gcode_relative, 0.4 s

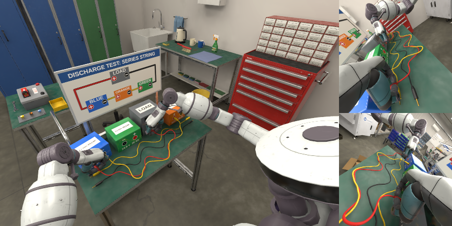R 815 -54 848, 12 0 -99, 7 100 1, 0, tips 24 44 133, 28 70 136, 9 56 78. L 797 307 845, 10 2 -99, -20 98 0, 0, tips 24 -44 133, 27 -70 136, 9 -56 79. Base. Camera 207 376 1571, 58 -54 -61, -67 -74 1

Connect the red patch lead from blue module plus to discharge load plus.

T1 G91 G1 X0.8 Y0.9 Z-1.5 A-0.1 B0.1 C0.6 S0.5
T1 M100 (thumb) 0.5 -5.2 2.6
T1 M100 (index) -0.7 3.9 2.1
T2 G91 G1 X0.8 Y0.7 Z-0.4 A-0.3 B-0.1 C-0.8 S0.0
T2 M100 (thumb) -1.0 6.0 2.1
T2 M100 (index) -0.8 -4.8 2.4
